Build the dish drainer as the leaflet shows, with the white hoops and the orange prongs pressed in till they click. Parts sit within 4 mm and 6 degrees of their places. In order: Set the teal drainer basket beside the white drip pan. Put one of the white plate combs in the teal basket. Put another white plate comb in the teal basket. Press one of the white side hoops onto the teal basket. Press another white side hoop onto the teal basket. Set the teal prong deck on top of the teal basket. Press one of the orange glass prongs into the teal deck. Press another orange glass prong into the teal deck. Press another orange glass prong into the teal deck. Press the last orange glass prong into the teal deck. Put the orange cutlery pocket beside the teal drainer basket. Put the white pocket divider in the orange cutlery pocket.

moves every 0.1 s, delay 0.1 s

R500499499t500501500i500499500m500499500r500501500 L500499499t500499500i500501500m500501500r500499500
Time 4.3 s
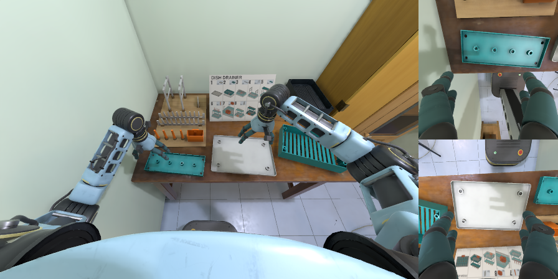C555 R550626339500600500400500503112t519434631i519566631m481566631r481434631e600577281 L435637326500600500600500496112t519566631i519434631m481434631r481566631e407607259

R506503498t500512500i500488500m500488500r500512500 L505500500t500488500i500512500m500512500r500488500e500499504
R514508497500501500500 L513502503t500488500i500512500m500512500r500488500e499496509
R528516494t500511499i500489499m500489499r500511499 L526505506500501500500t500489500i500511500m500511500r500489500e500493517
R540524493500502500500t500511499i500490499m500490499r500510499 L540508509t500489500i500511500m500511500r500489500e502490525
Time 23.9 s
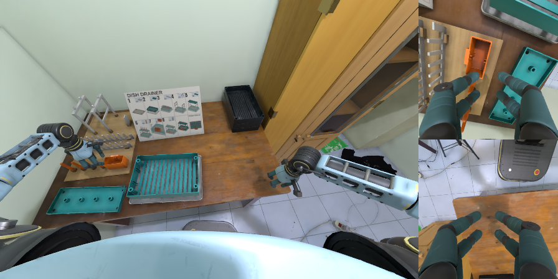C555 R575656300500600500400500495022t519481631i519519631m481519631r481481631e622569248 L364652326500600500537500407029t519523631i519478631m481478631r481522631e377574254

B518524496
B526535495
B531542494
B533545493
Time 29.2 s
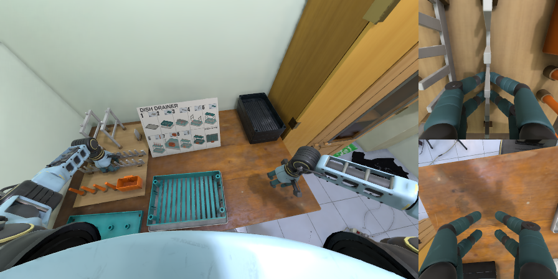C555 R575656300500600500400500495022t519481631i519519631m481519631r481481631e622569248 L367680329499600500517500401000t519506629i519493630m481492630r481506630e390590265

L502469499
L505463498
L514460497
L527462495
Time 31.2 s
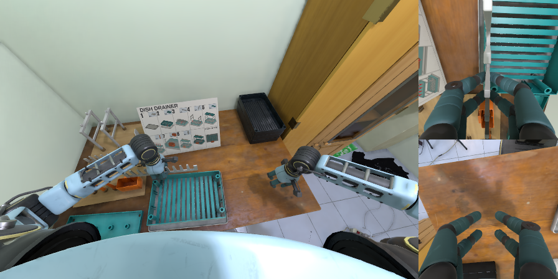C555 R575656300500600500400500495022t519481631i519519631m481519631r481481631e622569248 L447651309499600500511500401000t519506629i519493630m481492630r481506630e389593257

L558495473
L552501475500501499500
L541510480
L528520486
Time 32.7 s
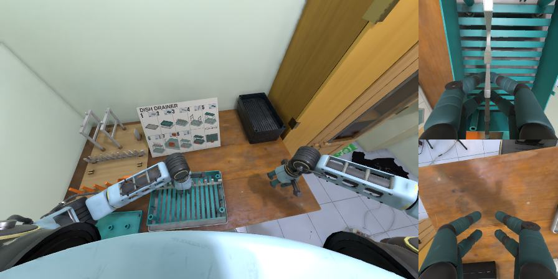C555 R575656300500600500400500495022t519481631i519519631m481519631r481481631e621569248 L472661297499600500509500400000t519506629i519493630m481492630r481506630e406606259

L498500499
hold
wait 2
L498500499500500502500
L498502498501500504500
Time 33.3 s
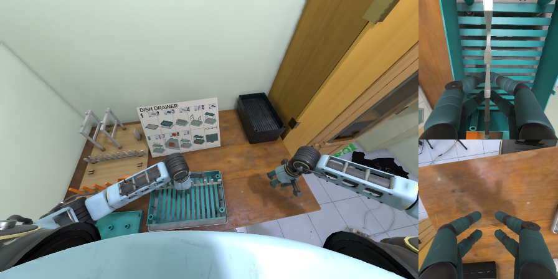C555 R575656300500600500400500495022t519481631i519519631m481519631r481481631e621569248 L471661297500600500509500400000t519506629i519493630m481492630r481506630e406606259

L499505498
L500508498
L500511499501500500500
L500513499500500498500
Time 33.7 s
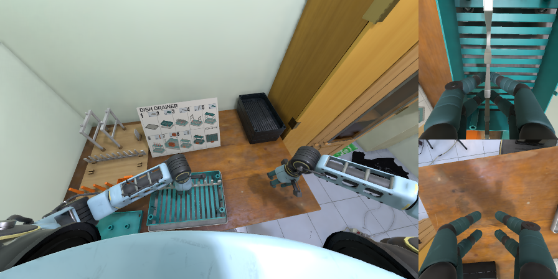C555 R575656300500600500400500495022t519481631i519519631m481519631r481481631e621569248 L471662297496600501509501400000t519506629i519493630m481492630r481506630e407607259

L500514499500500497500e497499499
L499514499
L499510499
L499505500t500470480r500456454
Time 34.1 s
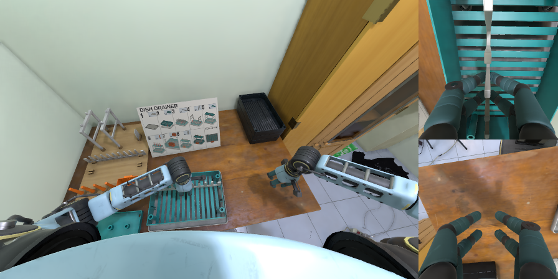C555 R575656300500600500400500495022t519481631i519519631m481519631r481481631e621569248 L471667297498600500509501400000t519506629i519493630m481492630r481506630e406607259

hold
hold
hold
L500506499
L500513499
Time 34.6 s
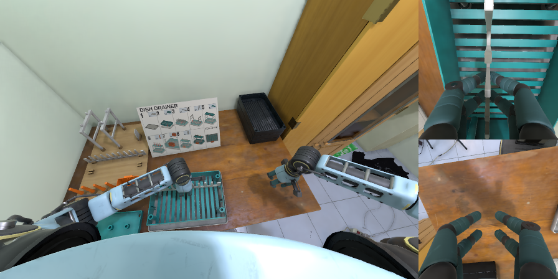C555 R575656300500600500400500495022t519481631i519519631m481519631r481481631e621569248 L471668297499600500509501400000t519506630i519493630m481492630r481506630e406607258

L500518499
L499519499
L499518499
L499516499
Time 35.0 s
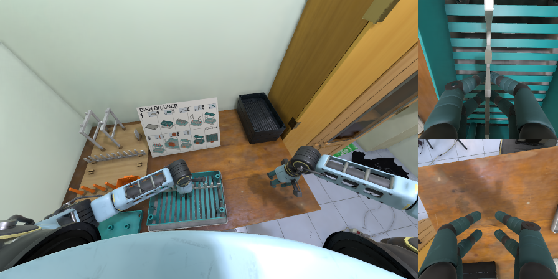C555 R575656300500600500400500495022t519481631i519519631m481519631r481481631e621569248 L471674297499600500509501400000t519506630i519493630m481493630r481506630e407608258

L499510499
L499505499
hold
hold
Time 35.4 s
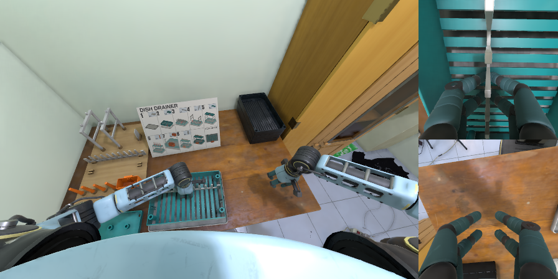C555 R575656300500600500400500495022t519481631i519519631m481519631r481481631e621569248 L471678297499600501509501400000t519507630i519493630m481493630r481506630e408608257

L500500499t500476486i500538468m500537470r500462468
Lt500491496i500515492m500515492r500485492
L500499499t500501500i500499500m500499500r500501500
Lt500503500i500497500m500497500r500503500
Lt500505500i500496500m500495500r500505500
Lt500510500i500490500m500490500r500511500
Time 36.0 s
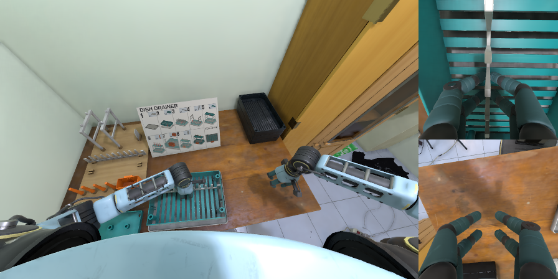C555 R575656300500600500400500495022t519481631i519519631m481519631r481481631e621569248 L471677297499600501509501400004t519510630i519490631m481489630r481509631e408608257

Lm500492500
Li500494500r500507500
Lt500502501r500502500
L499495499t500504501i500496500m500496501r500504500
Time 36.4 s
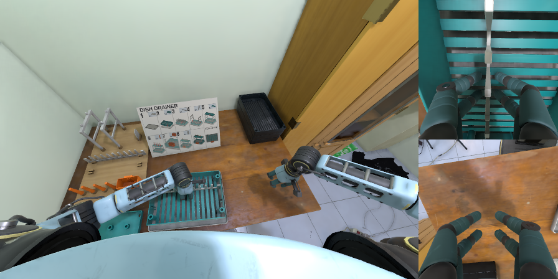C555 R575656300500600500400500495022t519481631i519519631m481519631r481481631e621569248 L471677297499600501509501400021t519519630i519481631m481481630r481519631e408608257

L499487499
L499474500
L499461500
L499451499m500499500
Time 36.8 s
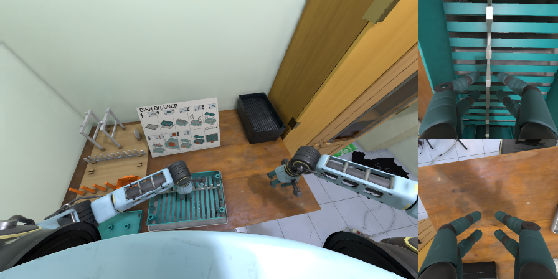C555 R575656300500600500400500495022t519481631i519519631m481519631r481481631e621569248 L471672297499600501509501400028t519522631i519478631m481478631r481522631e407608257

L498447499
L494451499
L486459500500499500500
L473471500500498500500e477484499
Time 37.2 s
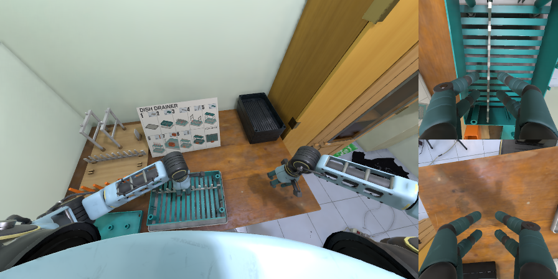C555 R575656300500600500400500495022t519481631i519519631m481519631r481481631e621569248 L470656297499600501509501400028t519522631i519478631m481478631r481522631e405606259

L460482500500497500500
L450493500500496500500
L446502500499496500500
L449507500499496501500
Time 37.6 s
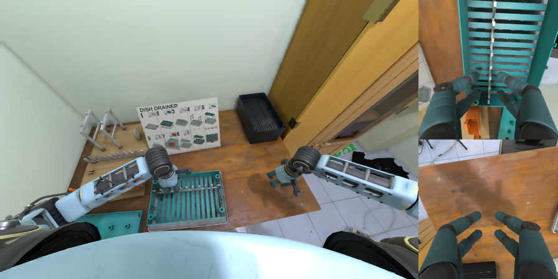C555 R575656300500600500400500495022t519481631i519519631m481519631r481481631e621569248 L458650297500600501513501401028t519522631i519478631m481478631r481522631e395599257

L457508500500496501500
L470507500
L483504500
hold
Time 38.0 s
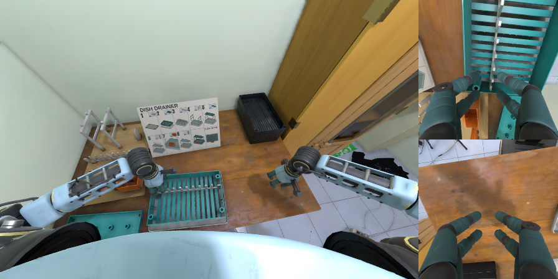C555 R575656300500600500400500495022t519481631i519519631m481519631r481481631e622569248 L444653298499600501516501401028t519522631i519478631m481478631r481522631e385590251

L498500499500500500500
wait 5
L501500499
hold
hold
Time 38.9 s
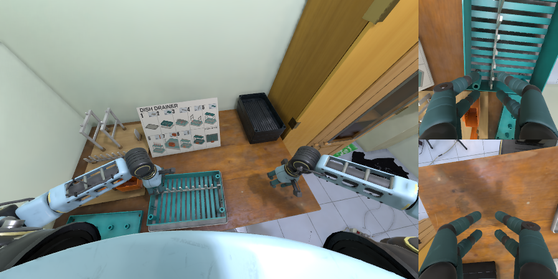C555 R575656300500600500400500495022t519481631i519519631m481519631r481481631e622569248 L443653298499600501517501401028t519522631i519478631m481478631r481522631e384589251

hold
R500499499
R500495499e500496500 L499495499e500495501
R500487499e500488500 L499488499e500487501
R500478499e500479500 L500478499e500479501
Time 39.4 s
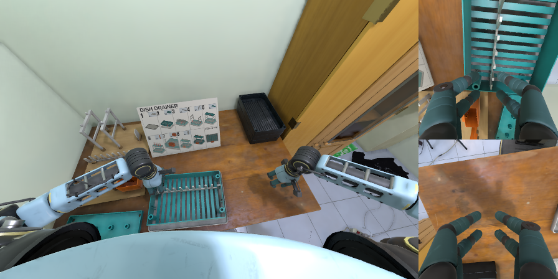C555 R575655300500600500400500495022t519481631i519519631m481519631r481481631e622569248 L444653298499600501517501401028t519522631i519478631m481478631r481522631e384589251

R500470499e500473500 L500471499e500473501
R499467499e501470500 L500467499e499471501
R499469499e500471500 L499469500e499472501
R499471499e500473500 L499471500e500473501
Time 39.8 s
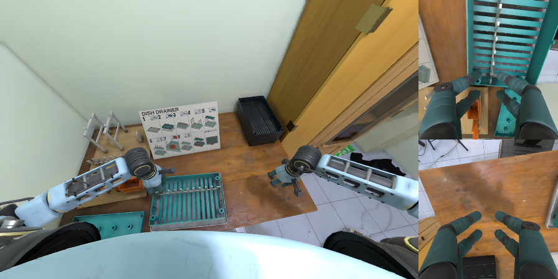C555 R575654300500600500400500495022t519481631i519519631m481519631r481481631e622568248 L444652298499600501517501401028t519522631i519478631m481478631r481522631e384589251

R500474499e500474500 L500473500e500474500
R500478499e499476501 L500478499e501475500
R500486499e499483501 L500486499e502481499
hold
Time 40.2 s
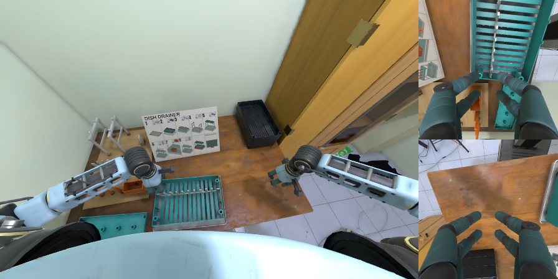C555 R575654300500600500400500495022t519481631i519519631m481519631r481481631e622568248 L444652298499600501517501401028t519522631i519478631m481478631r481522631e384589251

hold
hold
hold
B501502499
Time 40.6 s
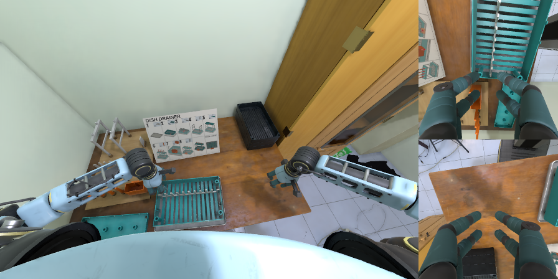C555 R575656300500600500400500495022t519481631i519519631m481519631r481481631e622569248 L444653298499600501517501401028t519522631i519478631m481478631r481522631e384589251

B505511493
B511524483
B517537474
B521546469
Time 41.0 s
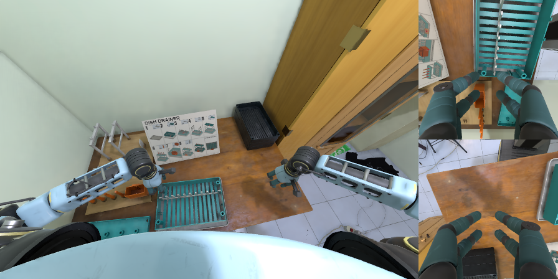C555 R574656301499600501400499495022t519481631i519519631m481519631r481481631e620570250 L442653299498600501517501401028t519522631i519478631m481478631r481522631e383589250

B524551467
B524551466
B521545469
B516535476
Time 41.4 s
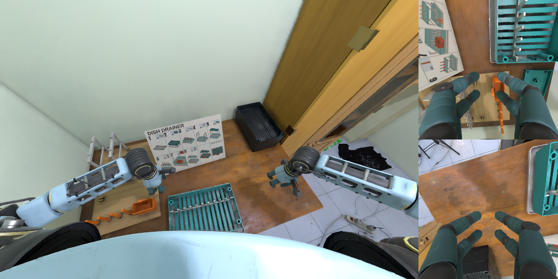C555 R576656300500600500400500495022t519481631i519519631m481519631r481481631e625569248 L444654298499600500517501401028t519522631i519478631m481478631r481522631e388589248

B511523484
hold
hold
hold
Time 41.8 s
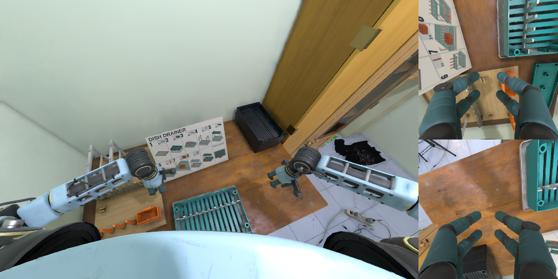C555 R576656299500600500400500495022t519481631i519519631m481519631r481481631e623569247 L445653297499600500516501401028t519522631i519478631m481478631r481522631e386589250

hold
hold
hold
hold
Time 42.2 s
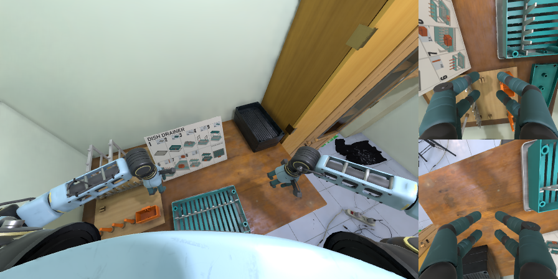C555 R575656300500600500400500495022t519481631i519519631m481519631r481481631e621569248 L443653298499600501517501401028t519522631i519478631m481478631r481522631e384589251

hold
hold
L489502500500499500500
L474505502500498500500
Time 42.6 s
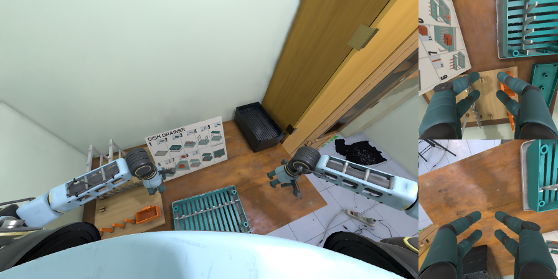C555 R575656300500600500400500495022t519481631i519519631m481519631r481481631e621569248 L443653298499600501517501401028t519522631i519478631m481478631r481522631e384589251

L456509505500496500500
L444512506500495500500
L436514507500494500500
L433514507500494500500
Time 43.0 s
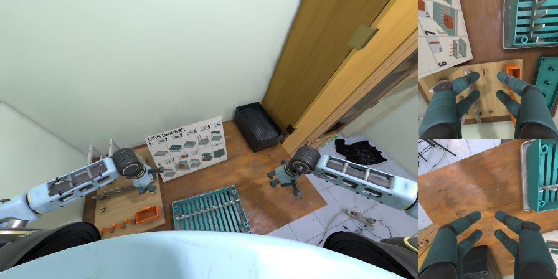C555 R575656300500600500400500495022t519481631i519519631m481519631r481481631e622569248 L429657300499600500521500402028t519522631i519478631m481478631r481522631e379582248

L432514507500494500500
L431514508501494500500
L432514508501494500500
L432514508501495500500
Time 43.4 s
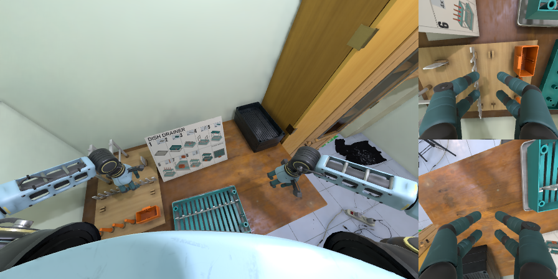C555 R575656300500600500400500495022t519481631i519519631m481519631r481481631e622569248 L407662302500600500528500404028t519522631i519478631m481478631r481522631e374569246

L438513507500496500500
L447513506500496500500
L462517504
L476522501
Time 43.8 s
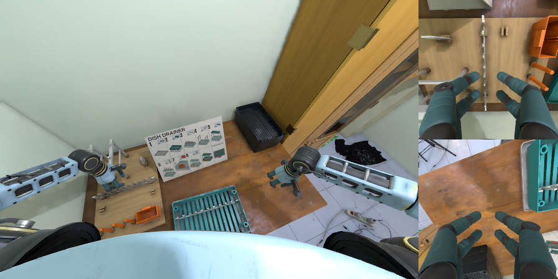C555 R575656300500600500400500495022t519481631i519519631m481519631r481481631e622569248 L387667305501600500533499405028t519522631i519478631m481478631r481522631e373565246

L488532500
L496539499
L500539499
L501532499
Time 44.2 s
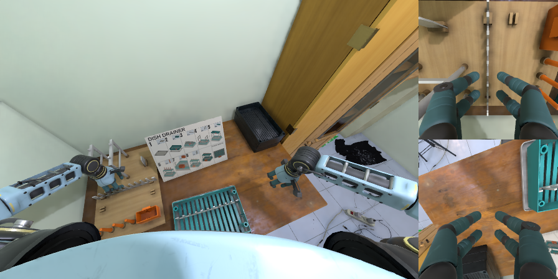C555 R575656300500600500400500495022t519481631i519519631m481519631r481481631e622569248 L382677306501600499533499406028t519522631i519478631m481478631r481522631e375574246

L501520499
L501510499
hold
hold
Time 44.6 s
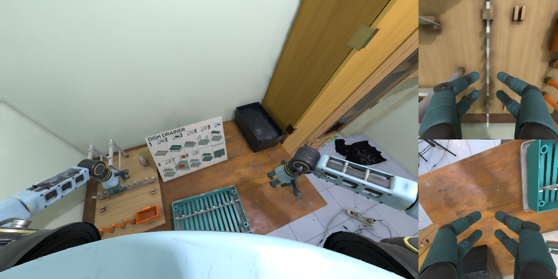C555 R575656300500600500400500495022t519481631i519519631m481519631r481481631e622569248 L383684306500600500533500406028t519522631i519478631m481478631r481522631e379581246

hold
L500508500t500495500i500504500m500506500r500495500
L500517500
L500527500t500495500i500504500m500506500r500495500
L500532500501499501500t500495500i500504500m500506500r500495500
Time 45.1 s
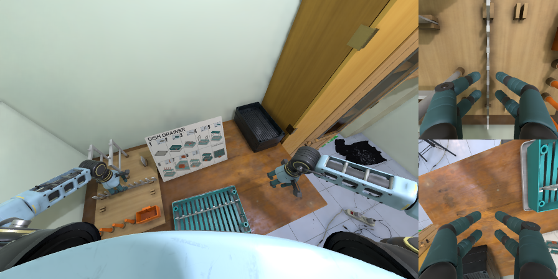C555 R575656300500600500400500495022t519481631i519519631m481519631r481481631e622569248 L382687306500600500533500406022t519519631i519480631m481481631r481519631e380583247

L500533500t500495500i500504500m500506500r500495500
L500530499t500495500i500504500m500506500r500495500
L501523499t500495500i500504500m500506500r500495500
L501516499t500495500i500504500m500506500r500495500
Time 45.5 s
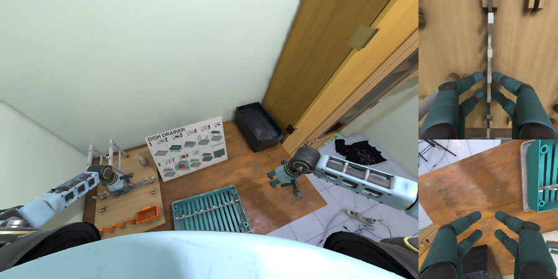C555 R575656300500600500400500495022t519481631i519519631m481519631r481481631e622569248 L382698306500600500534500406012t519513631i519485631m481488631r481514631e386591249

L500509499t500495500i500504500m500506500r500495500
Lt500499500i500504500m500501500r500495500
Li500504500m500500499r500499500
Li500504500
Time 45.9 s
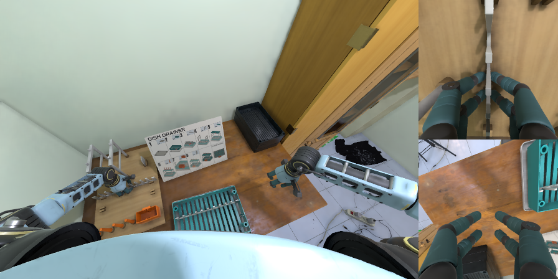C555 R575656300500600500400500495022t519481631i519519631m481519631r481481631e622569248 L382702306499600500534501406004t519509632i519489631m481491632r481509631e388594250

L500500500500500500500i500502500r500501499
Lt500485492i500519489m500523488r500478488
Lt500472482i500536473m500539471r500460471
Lt500465473i500544456m500547454r500453454
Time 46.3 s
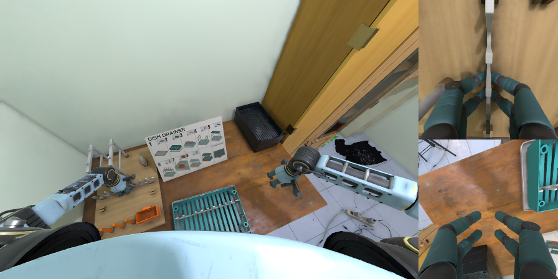C555 R575656300500600500400500495022t519481631i519519631m481519631r481481631e622569248 L382702306499600500534500406000t519508631i519492630m481492631r481508630e388594250

L500498499i500543457r500455455
L500495499t500467475
L500491499
L500487499r500455456
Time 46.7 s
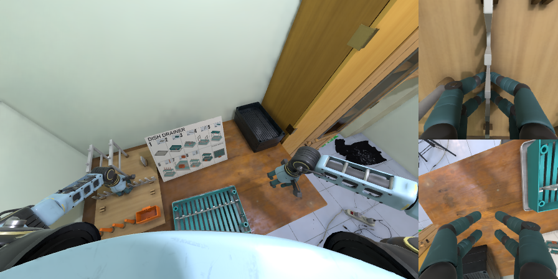C555 R575656300500600500400500495022t519481631i519519631m481519631r481481631e622569248 L382701306499600500534501406000t519507630i519493630m481493631r481507630e388594250

L500482499
L500475499
L501464499
L501452499
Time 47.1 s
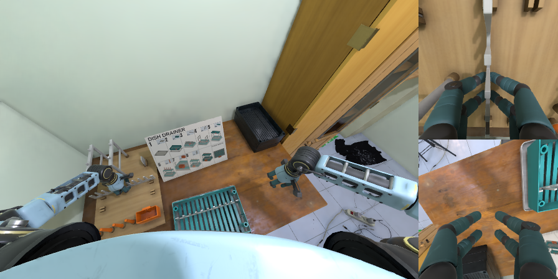C555 R575656300500600500400500495022t519481631i519519631m481519631r481481631e622569248 L382695306499600500534501406000t519507630i519493630m481493631r481507630e385590248

L501443499
L501438499
L502440498
L506447498
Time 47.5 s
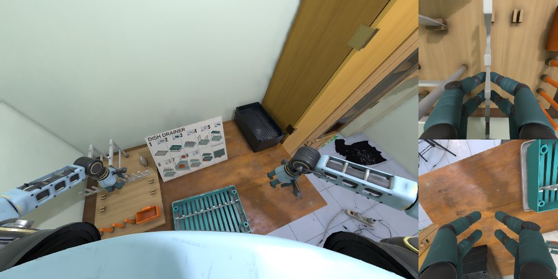C555 R575656300500600500400500495022t519481631i519519631m481519631r481481631e622569248 L382676306499600501534501406000t519507630i519493630m481493631r481507630e377577245

L515458496
L529469492499501499500
L544479489
L556488486
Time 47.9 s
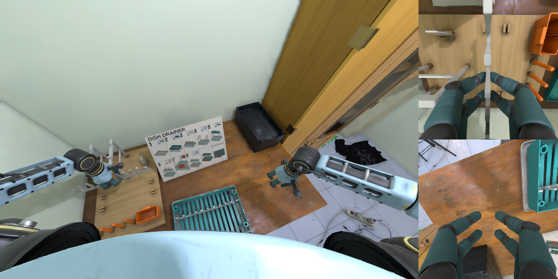C555 R575656300500600500400500495022t519481631i519519631m481519631r481481631e622569248 L388663305499600500533501406000t519507630i519493630m481493631r481507630e372562246

L564494484500501500500
L568499482
L569501481500501499500
L568502480500501499500e513540499
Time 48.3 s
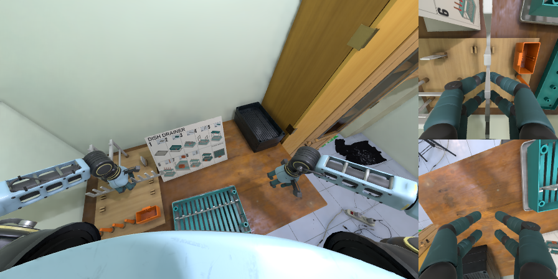C555 R575656300500600500400500495022t519481631i519519631m481519631r481481631e622569248 L409661299499600500532501405000t519507630i519493630m481493631r481507630e373565245

L568502480500502499500
L568503479
L568503478500502499500
L567502476
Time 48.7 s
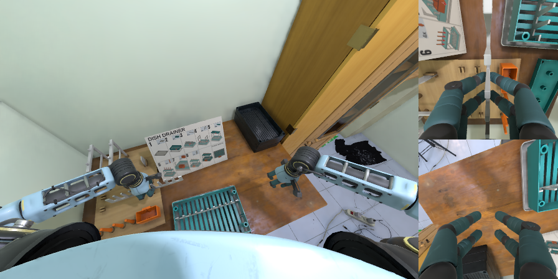C555 R575656300500600500400500495022t519481631i519519631m481519631r481481631e622569248 L432662292499600500531500405000t519507630i519493630m481493631r481507630e378579245

L566502474
L565502473500502499500
L565502472
L565502472
